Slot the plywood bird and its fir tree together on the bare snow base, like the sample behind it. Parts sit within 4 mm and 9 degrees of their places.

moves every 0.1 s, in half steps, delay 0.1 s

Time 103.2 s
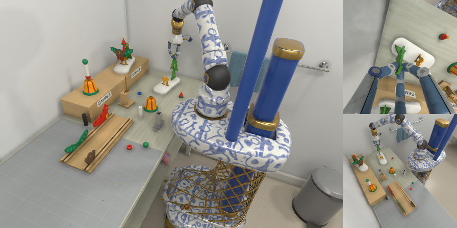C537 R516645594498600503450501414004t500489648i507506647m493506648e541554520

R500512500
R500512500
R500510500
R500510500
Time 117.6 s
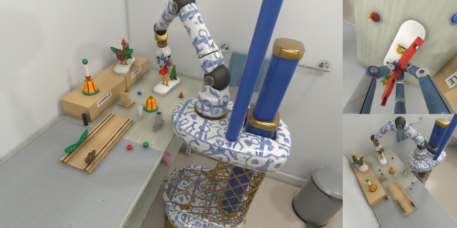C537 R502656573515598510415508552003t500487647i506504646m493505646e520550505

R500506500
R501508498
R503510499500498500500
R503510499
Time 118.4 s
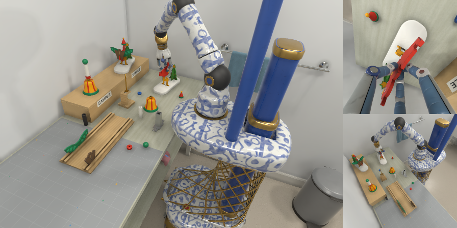C537 R503660573515598510414508551003t500487647i505505646m493505646e519551506

R501510498
R500510500
R500512500
R500512500
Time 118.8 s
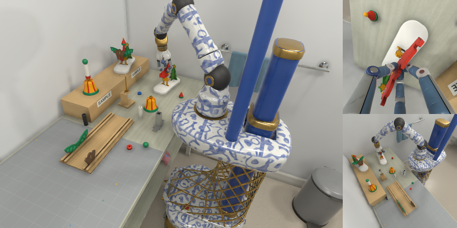C537 R503662573515598510414508551003t500487647i505505646m493505646e519552507

R500510500
R500510500
R500510500
R500510500
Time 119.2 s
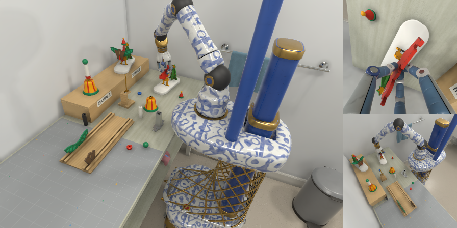C537 R503664573515598510414508551003t500487647i505505646m493505646e518553508

R500510500
R500510500
R500510500
R500510500
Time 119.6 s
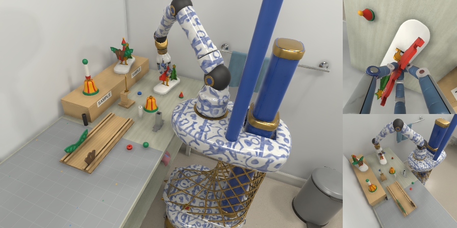C537 R503667573515598510414508551003t500487647i505505646m493505646e518555508

R501510498
R501506498
R500502500
R500500500
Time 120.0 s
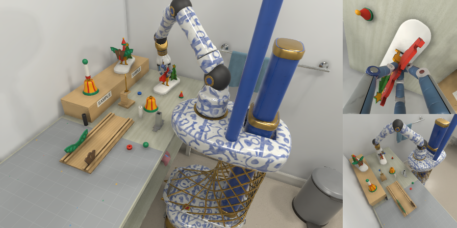C537 R503669573515598510414508551003t500487647i505505646m493505646e517555509

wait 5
Rt500506497i495495496m506496496
Rt500501500i499499500m501499500
Rt500499500i501500500m499500500
Rt500498500i501501500m499501500
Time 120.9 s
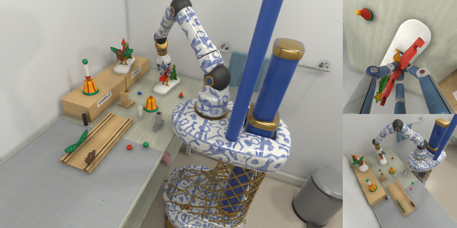C537 R503668573515598510414508551004t500487647i506505646m493505646e517555509

Rt500498499i502501499m498501499
Rt500498500i502501500m498501500
Rt500493500i510505500m493504500
Rt500494500m492504501
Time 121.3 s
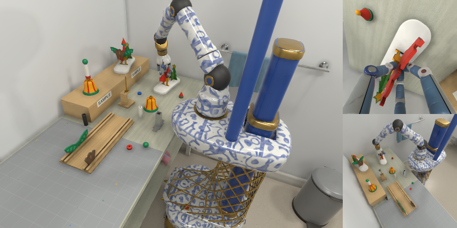C537 R503669573515598510414508551009t500484647i508507646m491506646e517555509

Rt500497499i508503500
Ri506502501
Rt500501500
Ri501500501m499500500
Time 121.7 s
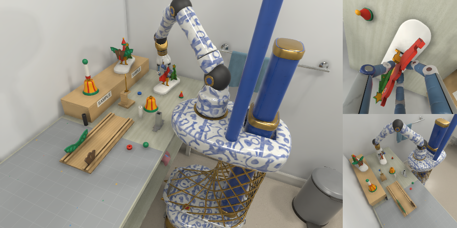C537 R503669573515598510414508551024t500480646i517510646m484510647e517555509

hold
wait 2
R500486500t500496500i503502500m496502500
R500470500t500493500i506503500m493504500
R502444501m494503500
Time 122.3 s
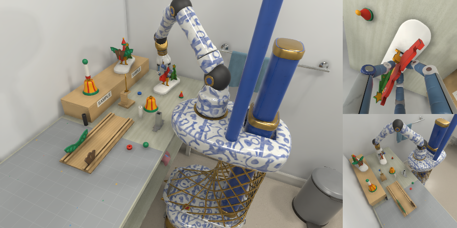C537 R503668573515598510414508551025t500479647i518511647m483510647e518555509

R502426501
R498422492
R491428477
R481444446497500501500
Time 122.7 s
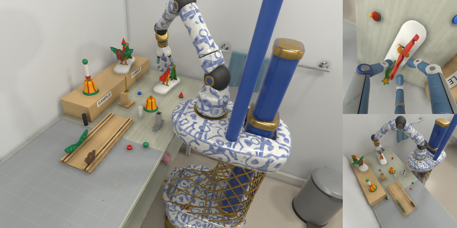C537 R503654572514598510414508550038t500473647i523513647m477513647e521548504

R471462418494498501500
R465478402493498503500
R461490397493498503500
R458498397493498503500
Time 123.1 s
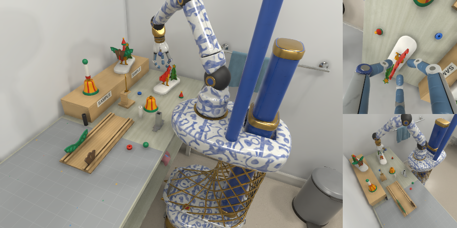C537 R497645557513599508413508549038t500473647i523513647m477513647e524540493

R455502398493496503500
R453504398493496503500
R452506400493498503500
R449506401492498502500
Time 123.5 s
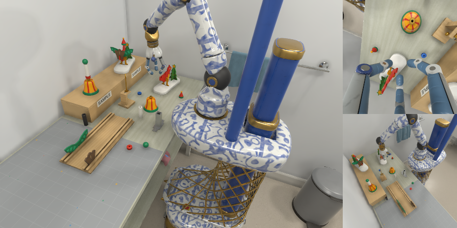C537 R488645535511599505412508547038t500473647i523513647m477513647e526536483

R448506402492498502500
R447508404493498503500
R444508404492498504500
R443508406492496504500
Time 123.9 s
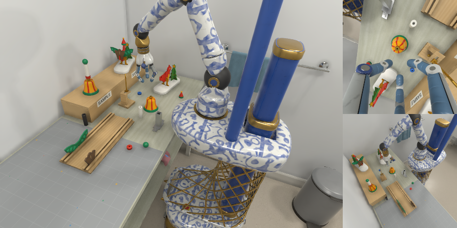C537 R477647514510600500411509545038t500473647i523513647m477513647e524535477

R440508407493496503500
R439508408493498503500
R436508409492498504500
R434508412494496506500
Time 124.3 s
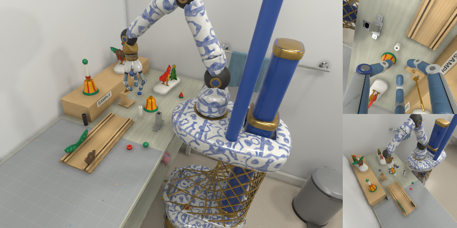C537 R465648493508600496410509543038t500473647i523513647m477513647e519536472

R431506413495496504500
R430508414493498503500
R429508416492498504500
R428508418492498504500
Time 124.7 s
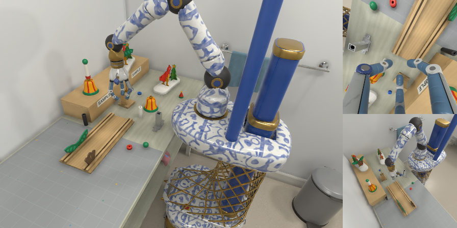C537 R450650474506600492409509541038t500473647i523513647m477513647e511540467

R425510418495496504500
R423512422495496504500
R421516423494498506500
R422520426492498504500
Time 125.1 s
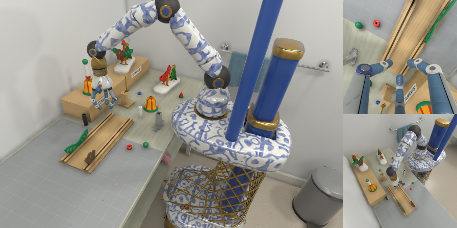C537 R435652456505599488408509538038t500473647i523513647m477513647e501548463

R423524429492498504500
R425532435495498504500
R433540445497498505500
R452548463
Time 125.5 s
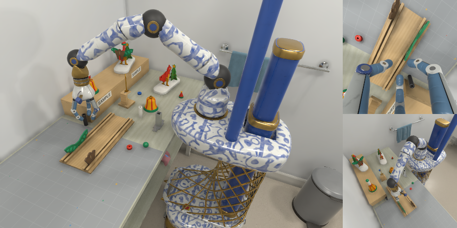C537 R418657441503599484407509536038t500473647i523513647m477513647e490561458

R475548480
R489538495
R496524499499500502500
R499512502
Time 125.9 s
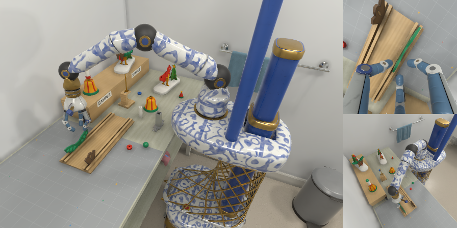C537 R411666435502599483407508536038t500473647i523513647m477513647e483571455

hold
hold
hold
hold
R502508501t500503500i497498500m503498500
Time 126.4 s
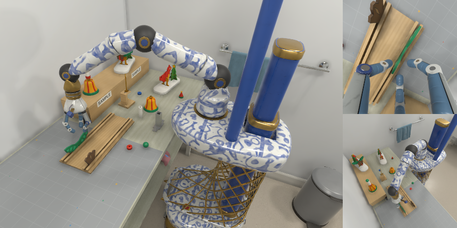C537 R411668435502598483407508536038t500473647i523513647m477513647e483572455

R502520501t500505500i495497500m505497500
R500538500500498500500t500505500i495497500
R500550500t500505500i494497500m505497500
R502552501t500505500i494497500m505497500
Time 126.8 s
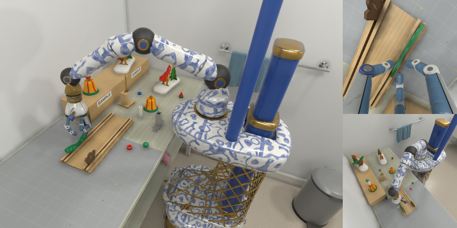C537 R411674435502598483407508535028t500478647i519511647m481511647e482574455

R502542501t500505500i494497500m505497500
R500530500t500505500i494497500m505497500
R500518500t500505500i494496499m505497500
R500508500t500505500i494496499m505497500
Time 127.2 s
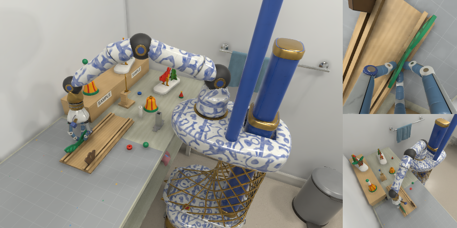C537 R411682435502598483407508535015t500484647i512508647m486508647e480579455

Rt500505500i495497500m505497500
Rt500500499i495497500m505497500
Rt500500499i500499499m506497499
Rm504497499
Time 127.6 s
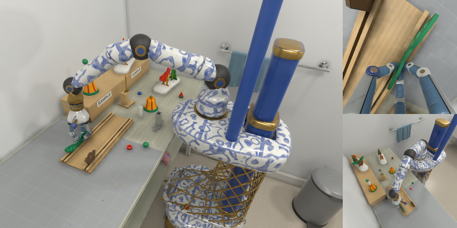C537 R411683435502598483407508535007t500486647i508505648m491506648e480580455

Rt500506498i495496497m504497497
R500498500t500510497i490494495m507495495
R500486500t500512495i487492493m511493492
R502470501
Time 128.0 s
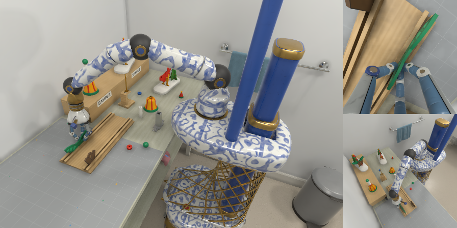C537 R411683435502598483407508535004t500486647i507505646m493505647e480580455

R505444503500496500500m510493493
R509422508500492500500
R519408518500486500500
R533406530500480500500
